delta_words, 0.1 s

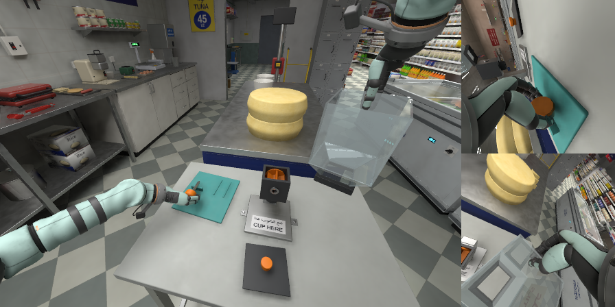R 273 117 347, -10 99 -13, 59 16 79, 0, tips 13 34 104, 18 43 104, 3 43 104. L -156 495 447, 22 64 74, -96 0 29, 39, tips 13 -12 104, 17 -64 105, 3 -64 105. Base. Head 3 23. Camera 531, -1 56 83, 100 1 0

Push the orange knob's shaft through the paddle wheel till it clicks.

R up 1 tipaway 0t506542467i498473481m501487492 L up 19 close 15t502475494i499517496m500510498 B500500500 E499500
